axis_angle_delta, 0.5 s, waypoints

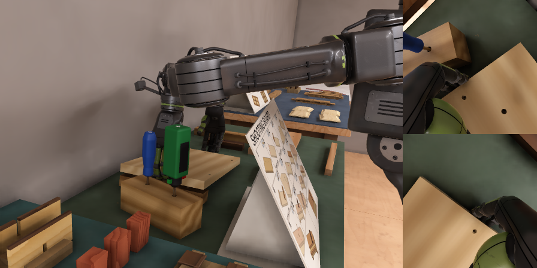R 573 -128 59, -13 79 -61, 10 -60 -80, 96, tips 15 -12 123, 21 106 124, 4 107 125, -12 105 122, -27 102 104. L 532 153 85, 6 -41 -91, 13 -90 42, 96, tips 15 12 123, 21 -105 124, 4 -106 125, -12 -105 122, -28 -104 102. Base. Camera 23 909 408, 46 -85 -26, -87 -49 7

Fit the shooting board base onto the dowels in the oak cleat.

right position: -0.3 2.1 0.4; rotation: 1.00 0.02 0.05 4.4; gripper: 8.9; thumb: 0.0 0.0 0.0; index: 0.0 -2.6 0.5; middle: 0.1 -2.9 0.1; ring: 0.0 -0.3 0.1; little: -0.1 0.2 -0.1
left position: -0.1 -1.4 -0.2; rotation: -0.96 -0.14 -0.24 4.0; gripper: 8.8; thumb: 0.0 0.0 0.0; index: 0.0 1.5 0.3; middle: 0.1 2.3 0.1; ring: 0.1 0.3 0.1
base: 0.0 0.0 0.0
